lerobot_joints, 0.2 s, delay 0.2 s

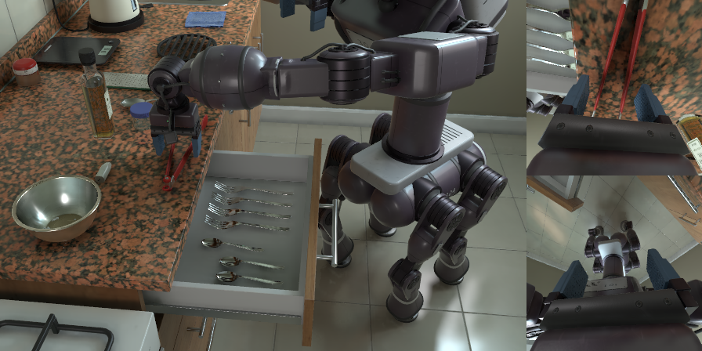R joints 138 65 -55 135 -53 99 -73, 451 -86 357, 0 0 -100, 0 -100 0, 94. L joints 133 28 -92 54 106 -84 98, 832 -60 169, 0 0 -100, 71 -71 0, 72. Torso joints 87. Camera 1300 835 880, -48 -61 -62, -78 63 -1
{"right_j1.pos": 138.4, "right_j2.pos": 64.7, "right_j3.pos": -55.3, "right_j4.pos": 134.6, "right_j5.pos": -52.9, "right_j6.pos": 99.0, "right_j7.pos": -72.5, "right_grip.pos": 100, "left_j1.pos": 133.3, "left_j2.pos": 27.9, "left_j3.pos": -92.4, "left_j4.pos": 53.6, "left_j5.pos": 106.2, "left_j6.pos": -83.7, "left_j7.pos": 97.9, "left_grip.pos": 77, "t1.pos": 87.3}

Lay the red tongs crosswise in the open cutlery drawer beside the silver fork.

{"right_j1.pos": 138.4, "right_j2.pos": 64.6, "right_j3.pos": -55.3, "right_j4.pos": 134.6, "right_j5.pos": -52.9, "right_j6.pos": 99.0, "right_j7.pos": -72.5, "right_grip.pos": 100, "left_j1.pos": 132.5, "left_j2.pos": 27.8, "left_j3.pos": -92.4, "left_j4.pos": 53.9, "left_j5.pos": 105.7, "left_j6.pos": -83.1, "left_j7.pos": 98.1, "left_grip.pos": 77, "t1.pos": 87.3}
